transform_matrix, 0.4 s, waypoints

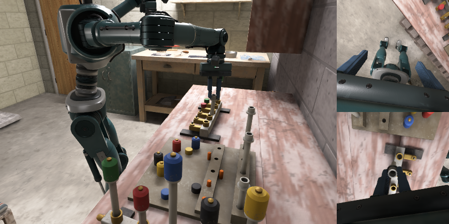R 467 -350 172, -4 -13 -99, -97 24 0, 19. L 301 59 389, 0 0 -100, 0 -100 0, 110. Base. Camera 96 -1094 458, 23 89 -40, 97 -25 0
right matrix: -0.236 -0.971 -0.038 0.467 -0.962 0.239 -0.132 -0.350 0.137 0.005 -0.991 0.172; gripper: 0.019
left matrix: 1.000 0.001 0.000 0.301 0.001 -1.000 0.000 0.059 0.000 0.000 -1.000 0.389; gripper: 0.110
base: 0.000 0.000 0.000

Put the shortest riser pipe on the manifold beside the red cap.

right matrix: -0.258 -0.966 -0.034 0.544 -0.957 0.260 -0.128 -0.221 0.133 0.000 -0.991 0.176; gripper: 0.000
left matrix: 1.000 0.001 0.000 0.301 0.001 -1.000 -0.001 0.059 0.000 0.001 -1.000 0.389
